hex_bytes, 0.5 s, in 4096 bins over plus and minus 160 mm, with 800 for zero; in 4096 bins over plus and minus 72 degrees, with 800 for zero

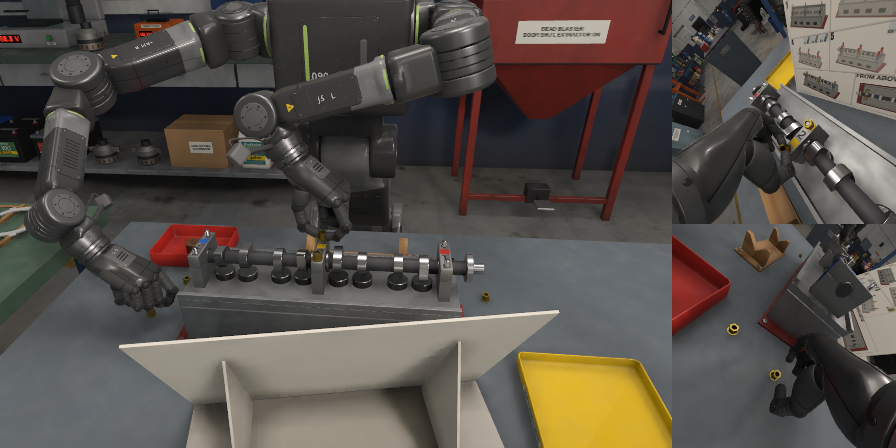R -353 562 679, 1 100 0, 99 -1 -13, 23, tips 16 21 106, 17 73 108, 7 43 74, -10 40 66, -22 39 59. L -30 420 673, 0 100 -1, -92 1 39, 2, tips 19 -34 106, 19 -57 109, 7 -44 69, -10 -40 61, -21 -39 55. Base. Camera 582, -1 50 86, 100 2 0

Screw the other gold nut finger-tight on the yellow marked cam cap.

800800800800800800C3180080080080080080080080080080080080080080080082A7EE8007F680AE95FFF8008008008008008008017FF7CA8027F67CC7F77F67E0800800800
